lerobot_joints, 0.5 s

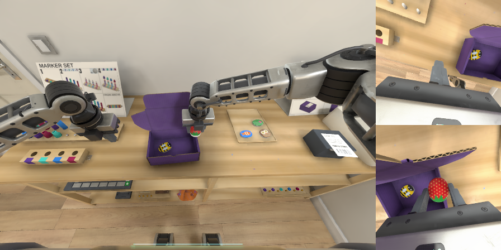R joints 92 18 -110 97 -103 67 -102, 458 -33 924, 21 2 -98, 8 -100 0, 48. L joints 43 64 -48 124 65 -94 57, 385 277 962, 17 2 -99, 11 -99 0, 0. Torso joints 469. Base. Head 0 49. Camera 118 0 1339, 66 0 -75, 0 -100 0
{"right_j1.pos": 91.9, "right_j2.pos": 18.3, "right_j3.pos": -110.3, "right_j4.pos": 96.6, "right_j5.pos": -103.2, "right_j6.pos": 67.1, "right_j7.pos": -101.6, "right_grip.pos": 44, "left_j1.pos": 43.2, "left_j2.pos": 64.2, "left_j3.pos": -47.7, "left_j4.pos": 124.3, "left_j5.pos": 65.3, "left_j6.pos": -93.9, "left_j7.pos": 56.8, "left_grip.pos": 0, "t1.pos": 468.6, "forward.pos": 0.0, "left.pos": 0.0, "turn_left.pos": 0.0, "pan.pos": 0.0, "tilt.pos": 48.6}

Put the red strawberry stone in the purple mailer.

{"right_j1.pos": 88.4, "right_j2.pos": 8.3, "right_j3.pos": -110.8, "right_j4.pos": 90.1, "right_j5.pos": -106.8, "right_j6.pos": 66.3, "right_j7.pos": -98.2, "right_grip.pos": 34, "left_j1.pos": 43.0, "left_j2.pos": 64.3, "left_j3.pos": -47.7, "left_j4.pos": 124.3, "left_j5.pos": 65.3, "left_j6.pos": -93.7, "left_j7.pos": 56.7, "left_grip.pos": 0, "t1.pos": 468.8, "forward.pos": -0.1, "left.pos": -0.1, "turn_left.pos": 0.0, "pan.pos": 0.0, "tilt.pos": 48.5}
